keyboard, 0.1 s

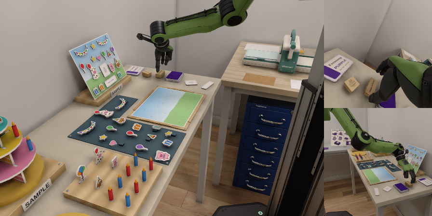R -7 468 1182, -8 99 9, 37 -5 93, 67, tips 15 6 125, 24 88 125, 7 88 126, -10 40 66. Base. Camera 522, 0 51 86, 100 1 0

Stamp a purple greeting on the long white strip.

> a1 f6 w1 z4
